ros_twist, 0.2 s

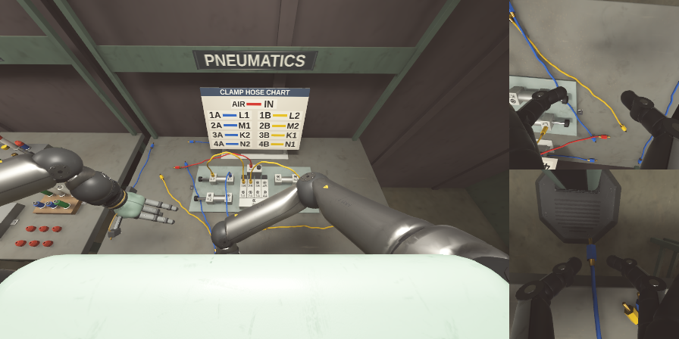R 138 86 18, -18 2 -98, -12 99 4, 29, tips 0 -24 145, 23 103 129, 0 23 147, -23 102 129. L 312 388 211, -1 -6 -100, 2 100 -6, 64, tips 0 42 140, 23 -103 129, 0 -40 142, -23 -103 129. Base. Head 0 57. Camera 123 2 818, 54 0 -84, 0 -100 0

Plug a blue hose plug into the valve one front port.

right_twist: {linear: {x: 0.007, y: 0.002, z: -0.016}, angular: {x: 0.00, y: 0.09, z: 0.04}}
right_gripper: {position: 0.030}
right_thumb: {thumb_x: 0.000, thumb_y: 0.000, thumb_z: 0.000}
right_index: {index_x: 0.000, index_y: 0.000, index_z: 0.000}
right_middle: {middle_x: 0.000, middle_y: 0.000, middle_z: 0.000}
right_ring: {ring_x: 0.000, ring_y: 0.000, ring_z: 0.000}
left_twist: {linear: {x: 0.000, y: 0.002, z: -0.001}, angular: {x: 0.00, y: 0.00, z: 0.00}}
left_gripper: {position: 0.065}
left_thumb: {thumb_x: 0.000, thumb_y: 0.000, thumb_z: 0.000}
left_index: {index_x: 0.000, index_y: 0.000, index_z: 0.000}
left_middle: {middle_x: 0.000, middle_y: 0.000, middle_z: 0.000}
left_ring: {ring_x: 0.000, ring_y: 0.000, ring_z: 0.000}
cmd_vel: {linear: {x: 0.000, y: 0.000}, angular: {z: 0.00}}
head: {pan: 0.00, tilt: 0.00}
